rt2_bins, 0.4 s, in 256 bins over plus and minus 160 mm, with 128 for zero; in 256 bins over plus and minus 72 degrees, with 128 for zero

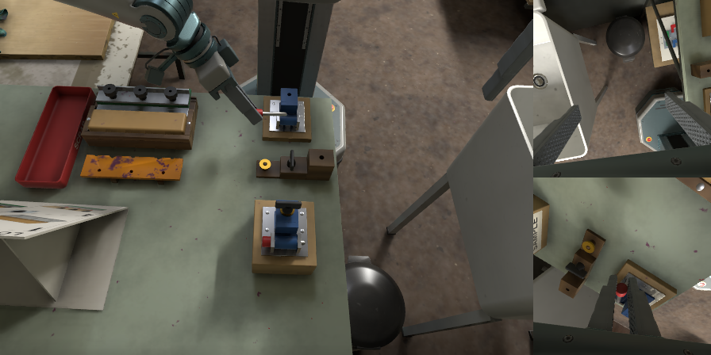R 487 -75 887, 2 52 -85, -89 -38 -25, 16. L 572 336 1095, 0 0 -100, 0 -100 0, 128. Base. Camera 938 -27 1451, -48 -1 -88, -9 100 4

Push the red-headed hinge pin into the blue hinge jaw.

0 115 107 104 142 153 107 255 128 127 128 128 128 128 0 128 128 128
